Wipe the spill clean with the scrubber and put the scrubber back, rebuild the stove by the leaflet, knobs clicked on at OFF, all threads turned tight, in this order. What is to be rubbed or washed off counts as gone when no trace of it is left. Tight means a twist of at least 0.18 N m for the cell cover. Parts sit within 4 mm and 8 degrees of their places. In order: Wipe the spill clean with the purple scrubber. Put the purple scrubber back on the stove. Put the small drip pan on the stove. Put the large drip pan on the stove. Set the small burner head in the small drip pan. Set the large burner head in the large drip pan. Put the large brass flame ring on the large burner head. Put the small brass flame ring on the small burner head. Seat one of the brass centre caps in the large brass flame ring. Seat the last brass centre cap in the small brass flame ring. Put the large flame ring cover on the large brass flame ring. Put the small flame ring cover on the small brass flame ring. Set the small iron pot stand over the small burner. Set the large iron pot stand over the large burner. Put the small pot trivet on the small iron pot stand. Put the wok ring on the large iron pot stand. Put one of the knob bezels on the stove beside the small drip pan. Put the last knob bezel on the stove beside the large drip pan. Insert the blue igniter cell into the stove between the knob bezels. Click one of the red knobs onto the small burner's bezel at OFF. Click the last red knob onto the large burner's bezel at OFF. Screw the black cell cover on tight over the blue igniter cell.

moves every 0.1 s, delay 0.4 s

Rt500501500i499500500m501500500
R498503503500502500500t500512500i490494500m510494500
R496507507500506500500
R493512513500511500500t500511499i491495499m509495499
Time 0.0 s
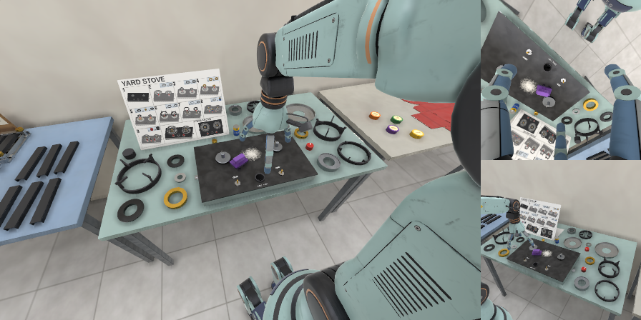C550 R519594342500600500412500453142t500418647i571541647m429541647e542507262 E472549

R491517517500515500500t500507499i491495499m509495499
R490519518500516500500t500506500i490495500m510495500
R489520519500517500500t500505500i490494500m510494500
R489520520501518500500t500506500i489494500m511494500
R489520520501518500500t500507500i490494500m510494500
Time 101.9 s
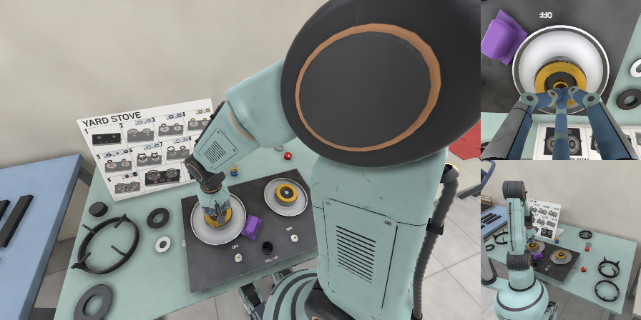C550 R480642316500600500401500517000t500496645i505503645m496504646e525514280 E472549

Rt500533470i461477452m540476450 B501496489
Rt500529476i465480462m536479460 B503491471
Rt500524482i470483471m531482470 B505486456
Rt500518487i476487479m526486478 B506483450
Rt500512491i483490486m519490485 B505484453
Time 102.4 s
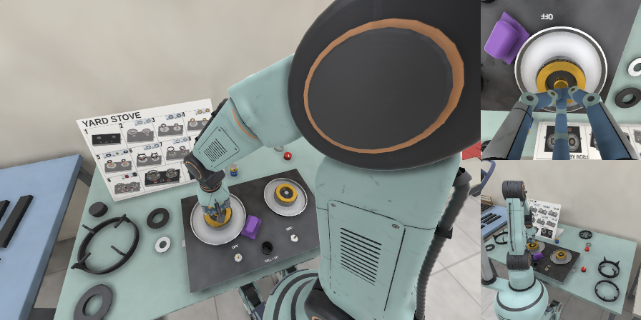C550 R480641316500600500401500517000t500496645i505503645m496504646e525513280 E472549

Rt500506495i490495493m511495492 B504489467
Rt500499499i499499499m503499499 B502496487
Ri500500499m502500499
Rt500500499i499500499m502500499
Rt500497501i501501501m499501501
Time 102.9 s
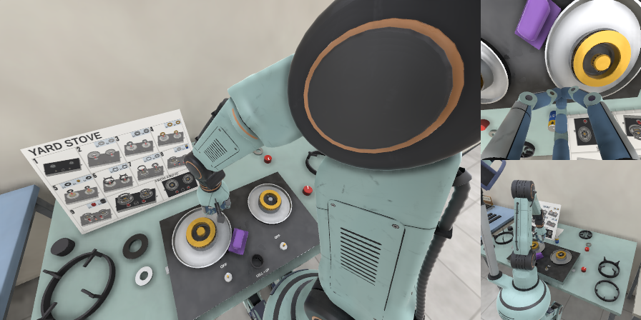C550 R480641315500600500401500517000t500494645i506503645m495504646e525513279 E472549

Ri501501501
Ri501501501
Rt500500501i499500500m501500500
Rm502499500
Rt500497500i501501500m500500499
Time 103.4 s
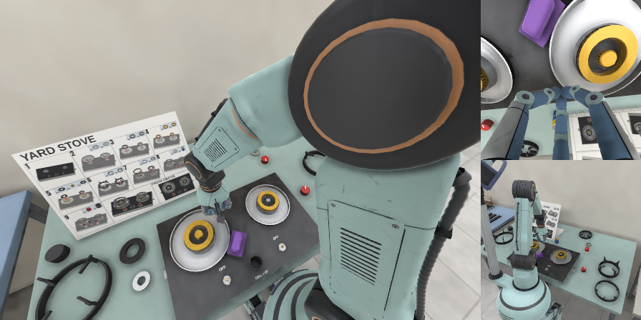C550 R480641316500600500401500517002t500490645i508505646m494505646e525513280 E472549

Rt500515490i480489485m521488484
Rt500501496i495498497m507495494
Rt500482502i502502502m495503502
Rm495503502
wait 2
Rt500499500i499500500m500499500
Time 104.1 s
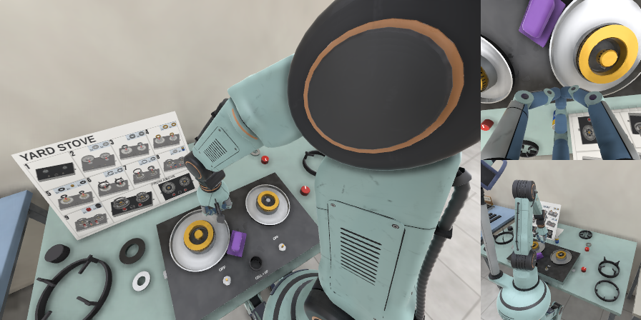C550 R480641316500600500401500517000t500490644i507503645m495502645e525513280 E472549

Rm501500500
Rt500501500
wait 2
R500500502
R503499511498503503500
R506498522497506505500
R507497535495508507500
R506497543494510509500
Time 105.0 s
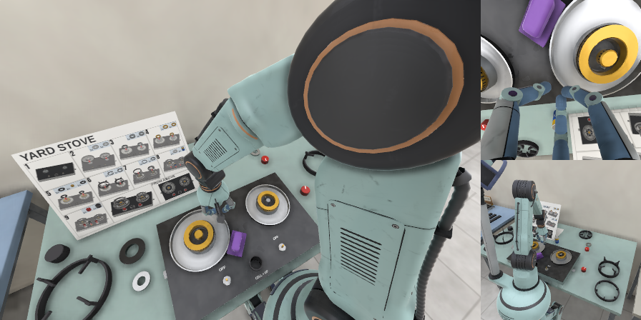C550 R480641316500600500401500517014t500474647i508505647m492505647e525513280 E472549

R504498547494511511500
R502500547494511511500i501500500
R498501548493511510500
R495502546493511510500
R493503545494511511500
